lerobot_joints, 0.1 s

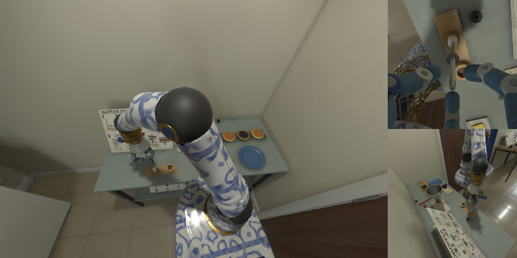R joints -46 23 -1 108 1 49 99, 362 308 208, 0 0 -100, 59 -81 0, 30, tips 0 -23 147, 20 11 147, -20 11 147. Torso joints 587. Base. Camera 14 135 805, 61 -13 -78, -21 -98 0
{"j1.pos": -46.2, "j2.pos": 22.6, "j3.pos": -0.8, "j4.pos": 108.2, "j5.pos": 0.7, "j6.pos": 49.3, "j7.pos": 98.8, "grip.pos": 21, "thumb_x.pos": 0.0, "thumb_y.pos": -22.8, "thumb_z.pos": 146.9, "index_x.pos": 19.8, "index_y.pos": 11.3, "index_z.pos": 146.9, "middle_x.pos": -20.0, "middle_y.pos": 11.3, "middle_z.pos": 146.6, "t1.pos": 586.8, "forward.pos": 0.0, "left.pos": 0.0, "turn_left.pos": 0.0}

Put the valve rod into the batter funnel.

{"j1.pos": -46.1, "j2.pos": 23.0, "j3.pos": -0.8, "j4.pos": 108.8, "j5.pos": 0.7, "j6.pos": 48.2, "j7.pos": 98.7, "grip.pos": 21, "thumb_x.pos": 0.0, "thumb_y.pos": -22.7, "thumb_z.pos": 146.9, "index_x.pos": 19.4, "index_y.pos": 10.9, "index_z.pos": 146.7, "middle_x.pos": -20.2, "middle_y.pos": 11.4, "middle_z.pos": 146.6, "t1.pos": 586.8, "forward.pos": 0.0, "left.pos": 0.0, "turn_left.pos": 0.0}
